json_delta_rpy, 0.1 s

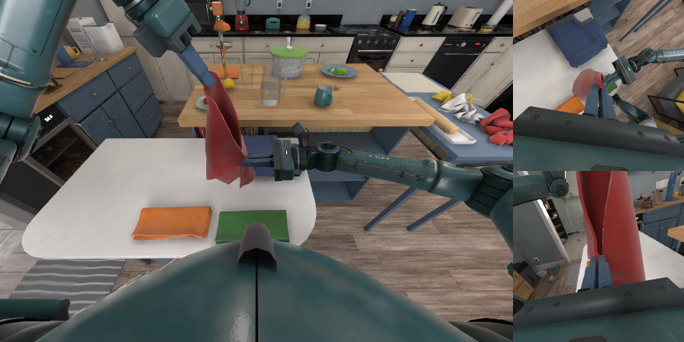R 434 26 1069, 4 99 -11, 100 -4 1, 3. L 465 99 1267, 21 -42 -88, -72 -68 15, 4. Base. Head 0 49. Camera 108 0 1401, 66 0 -75, 0 -100 0

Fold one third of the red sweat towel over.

{"right": {"position": {"x": 1.5, "y": -2.9, "z": 1.8}, "rotation": {"roll": -0.4, "pitch": 0.0, "yaw": 0.0}, "grip": 0.04}, "left": {"position": {"x": 0.6, "y": 2.0, "z": -0.6}, "rotation": {"roll": -0.5, "pitch": 1.3, "yaw": 2.6}, "grip": 0.00}}
